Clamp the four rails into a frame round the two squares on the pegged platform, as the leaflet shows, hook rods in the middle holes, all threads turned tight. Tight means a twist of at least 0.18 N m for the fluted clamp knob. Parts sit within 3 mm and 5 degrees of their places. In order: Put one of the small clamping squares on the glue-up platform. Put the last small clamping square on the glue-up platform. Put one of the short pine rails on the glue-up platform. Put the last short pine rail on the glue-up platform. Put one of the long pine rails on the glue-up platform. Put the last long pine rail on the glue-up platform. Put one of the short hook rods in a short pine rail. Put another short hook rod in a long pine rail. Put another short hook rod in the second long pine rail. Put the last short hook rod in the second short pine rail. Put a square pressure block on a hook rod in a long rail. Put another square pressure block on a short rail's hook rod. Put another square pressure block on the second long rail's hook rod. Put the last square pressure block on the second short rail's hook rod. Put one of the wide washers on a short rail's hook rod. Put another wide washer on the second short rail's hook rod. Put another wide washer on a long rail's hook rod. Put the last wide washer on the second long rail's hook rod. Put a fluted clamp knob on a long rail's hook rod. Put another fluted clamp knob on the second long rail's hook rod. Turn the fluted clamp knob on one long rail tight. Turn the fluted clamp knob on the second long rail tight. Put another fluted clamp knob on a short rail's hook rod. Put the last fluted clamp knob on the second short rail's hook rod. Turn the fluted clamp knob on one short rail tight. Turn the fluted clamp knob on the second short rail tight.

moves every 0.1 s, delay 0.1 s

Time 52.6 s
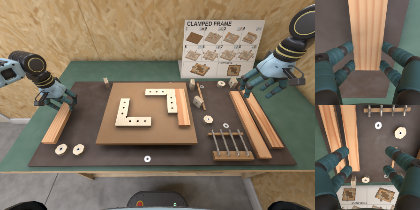C552 R584579330500600500400500500057t519463631i519536631m481536631r481464631e619532262 L398612339500600500400500499039t519527630i519473631m481473631r481527631e380542266 E500552

L574485519
L574486519
L573486518e539490538
L568487517
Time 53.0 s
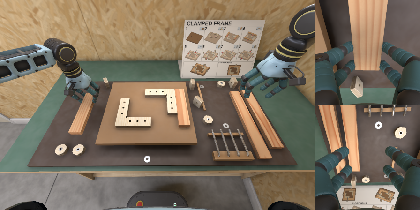C552 R584579330500600500400500500057t519463631i519536631m481536631r481464631e619532262 L424607347499600500400499499039t519527630i519473631m481473631r481527631e389539280 E500552

L560488515
L545492511
L529494507
L514496503501499500500
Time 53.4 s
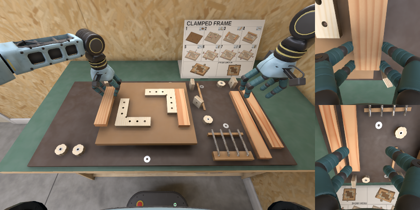C552 R584579329500600500400500500057t519463631i519536631m481536631r481464631e619532262 L446603353499600499400499499039t519527630i519473631m481473631r481527631e402536290 E500552

L505498500
hold
L499499499500500499500
hold
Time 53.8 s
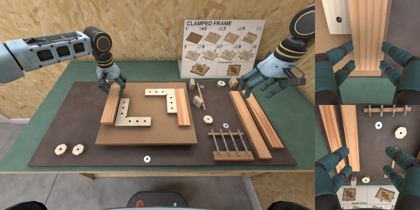C552 R584579329500600500400500500057t519463631i519536631m481536631r481464631e619532262 L450602354499600500400499498039t519527630i519473631m481473631r481527631e405536292 E500552

hold
L500502499
L500506499500501500500
L500510498
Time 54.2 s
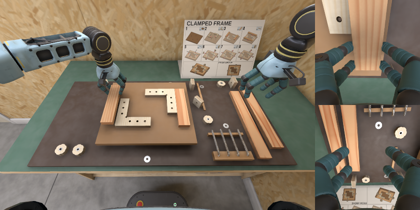C552 R584579329500600500400500500057t519463631i519536631m481536631r481464631e619532262 L449602354500600500400500498039t519527630i519473631m481473631r481527631e405536292 E500552

L499513498
L500512498
L500510499
L501507499
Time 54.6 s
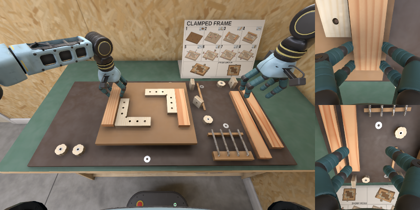C552 R584579329500600500400500500057t519463631i519536631m481536631r481464631e619532262 L450606354500600500400500499039t519527630i519473631m481473631r481527631e405538292 E500552

L501505499
L501503499
hold
hold
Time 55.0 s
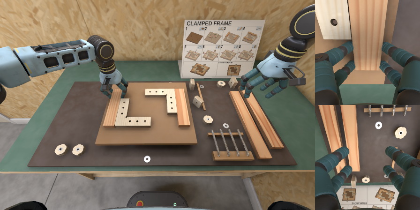C552 R584579329500600500400500500057t519463631i519536631m481536631r481464631e619532262 L450609354500600500400500499039t519527630i519473631m481473631r481527631e405539293 E500552

Lt500486496i500525491m500525491r500476492
Lt500495499i500509498m500509498r500492498
Lt500501500i500499500m500499500r500501500
Lt500503500i500497500m500497500r500503500
Lt500504500i500495500m500495500r500504500
Lt500508500i500492500m500492500r500508500
Lt500506501
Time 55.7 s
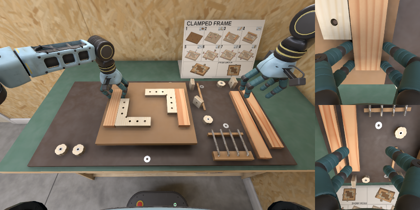C552 R584579329500600500400500500057t519463631i519536631m481536631r481464631e619532262 L450609354500600500400500499047t519532630i519469631m481469631r481531631e405539293 E500552

L499500499i500496500r500504500
R500500499i500499500m500499500r500501500 Lm500498500
R504502500t500506499i500490499m500490499r500510499 L499498499
R509506502t500503500i500497500m500497500r500503500 L499494498
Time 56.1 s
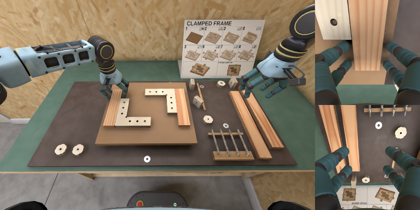C552 R584579330500600500400500500057t519463631i519536631m481536631r481464631e619532262 L450609354500600500400500499057t519537631i519464631m481463631r481536631e405539293 E500552

R518513503t500509499i500487498m500487498r500513498 L496486496e497492497
R526522502t500500501i500502501m500502501r500498501 L491479493e492488493
R532532497 L480471486
R533539490i500506501m500506501r500494501 L468467479
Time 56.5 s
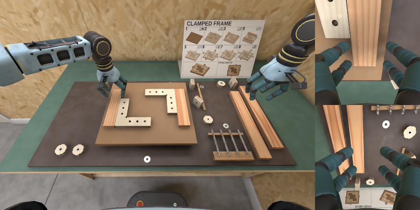C552 R591585331500600499400500500044t519469631i519529630m481529631r481471631e620534260 L448604352500600500400500499057t519537631i519464631m481463631r481536631e404537292 E500552

R526542478 L456465471
R516542467 L448466466
R506537462501501499500 L444466463
R499530463 L443467463e465498455
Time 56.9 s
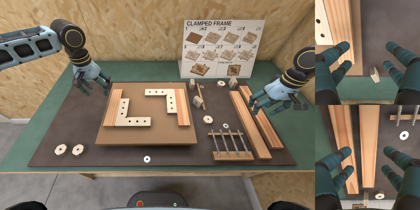C552 R600600323500600500400500500050t519467632i519533631m481533631r481467631e624542252 L433592343500600501400500499057t519537631i519464631m481463631r481536631e391533281 E500552

R495520471500501500500 L447470466
R495513480 L454475470
R497506490 L466481478
L477487485
